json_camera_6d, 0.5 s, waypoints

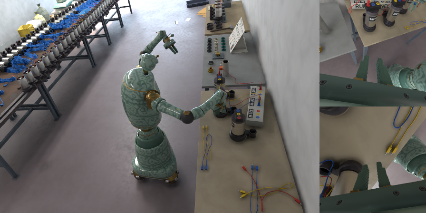R 436 53 1911, 5 62 78, -88 40 -26, 20. L 150 -505 2314, 61 79 0, -68 53 -50, 19. Base. Camera 1428, -17 -78 -61
{"right": {"position": [0.436, 0.053, 1.911], "rotation": [0.471, 0.675, -0.568, -0.881, 0.395, -0.260], "gripper": 0.020}, "left": {"position": [0.150, -0.505, 2.314], "rotation": [0.397, -0.305, -0.866, -0.683, 0.532, -0.501], "gripper": 0.019}, "base": [0.000, 0.000, 0.000]}

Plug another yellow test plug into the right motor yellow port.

{"right": {"position": [0.367, 0.152, 1.940], "rotation": [0.022, 0.948, -0.318, -0.982, 0.081, 0.172], "gripper": 0.020}, "left": {"position": [0.150, -0.505, 2.314], "rotation": [0.398, -0.305, -0.865, -0.682, 0.533, -0.501], "gripper": 0.019}, "base": [0.000, 0.000, 0.000]}
